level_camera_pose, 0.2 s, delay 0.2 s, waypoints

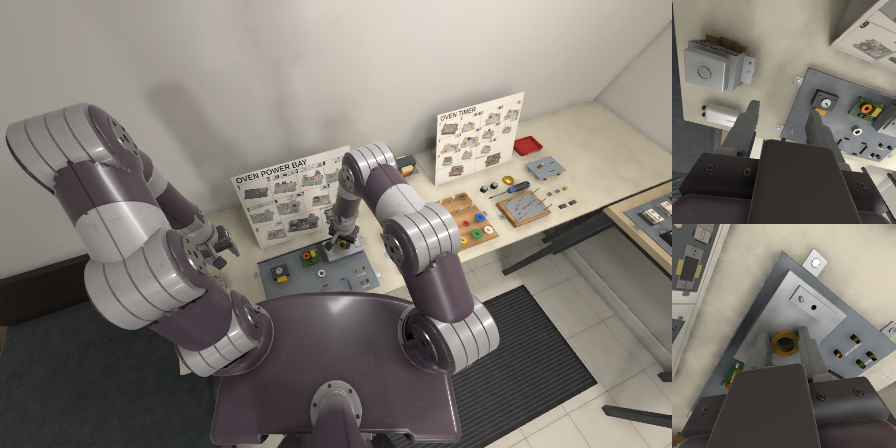R 28 847 389, 0 100 0, 92 0 -40, 35. L -332 698 276, 0 100 1, 88 0 48, 59. Base. Camera 905, 0 87 48, 100 0 0
R507712347500600500592500460035 L417674319500600501588500548059 B500500500

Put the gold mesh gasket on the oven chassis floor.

R507714347500600500591500459000 L417674319500600501589500547059 B500500499
